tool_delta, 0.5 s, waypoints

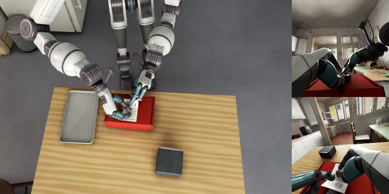R -80 1189 459, 70 71 -6, -6 -3 -100, 0, tips 26 48 152, 24 72 154, 8 54 88. L -62 1173 516, -51 50 -70, -19 73 66, 6, tips 19 -38 153, 24 -74 155, 9 -55 88. Camera 1295, 1 91 41, 100 -1 0

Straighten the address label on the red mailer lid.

R497499504500500500511t490485503i499503501m500500504 L500501503469492482498t505497500i500499500m500501504
